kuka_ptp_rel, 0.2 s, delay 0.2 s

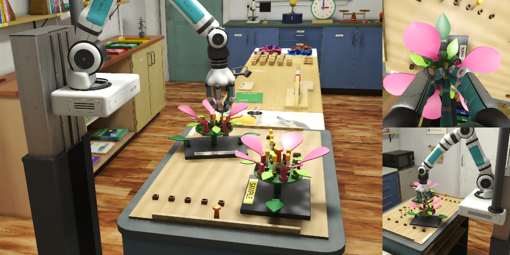R joints -15 18 120 0 38 142, 507 118 170, 6 2 -100, -61 -79 -5, 7, tips 0 -11 147, 11 -4 146, 6 9 147, -7 9 147, -11 -4 146. Torso joints 786. Base. Camera 770 -1396 634, -23 92 -33, 97 23 -3

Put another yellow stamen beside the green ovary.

PTP_REL {A1 -0.02, A2 0.41, A3 0.17, A4 0.00, A5 -0.58, A6 0.01}
GRIP(0.0)
